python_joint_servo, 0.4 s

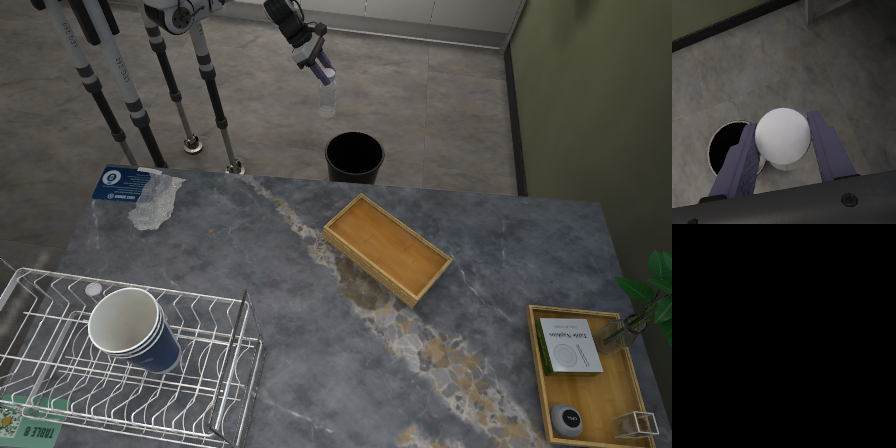R joints -85 84 73 134 118 91 -64, 683 163 870, 57 21 -79, 34 -94 0, 40. Torso joints 490. Base. Camera 1309 -679 1704, -30 45 -84, 80 60 4
arm.servo_j([-1.485, 1.464, 1.281, 2.345, 2.055, 1.586, -1.117])
arm.gripper.move(0.040)
torso.move(0.490)
base.move(0.000, 0.000, 0.000)

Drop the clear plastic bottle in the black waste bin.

arm.servo_j([-1.484, 1.469, 1.273, 2.343, 2.047, 1.588, -1.116])
arm.gripper.move(0.037)
torso.move(0.444)
